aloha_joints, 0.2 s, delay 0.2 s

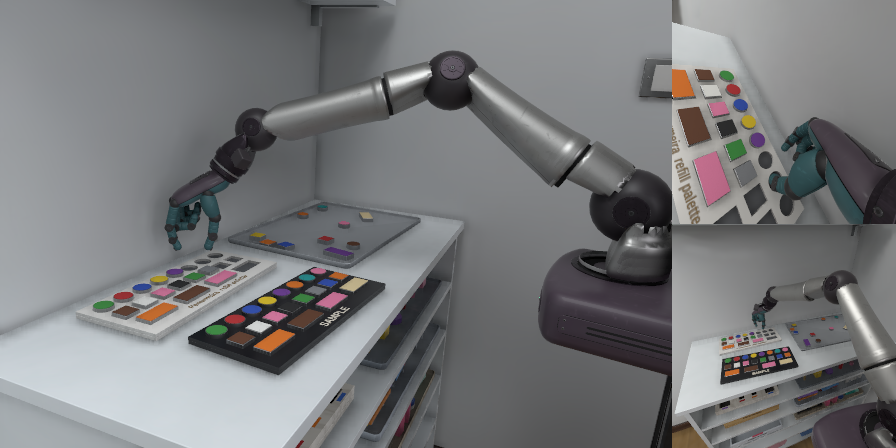R joints -4 60 30 52 -13 38 -21, 733 274 57, 0 0 -100, 74 67 0, 24, tips 15 20 125, 15 74 125, 6 44 72, -10 41 63, -22 40 57. Torso joints 575. Base. Camera 36 931 362, 50 -83 -27, -85 -53 5
[-0.076, 1.047, 0.524, 0.910, -0.233, 0.659, -0.374, 0.25, 0.015, 0.020, 0.125, 0.015, 0.074, 0.125, 0.006, 0.044, 0.072, -0.010, 0.041, 0.063, -0.022, 0.040, 0.057, 0.575, 0.000, 0.000, 0.000]

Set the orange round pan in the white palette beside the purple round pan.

[-0.034, 0.925, 0.326, 1.071, -0.228, 0.538, -0.084, 0.26, 0.015, 0.020, 0.125, 0.015, 0.075, 0.126, 0.006, 0.044, 0.074, -0.010, 0.041, 0.066, -0.022, 0.040, 0.059, 0.575, 0.000, 0.000, 0.000]
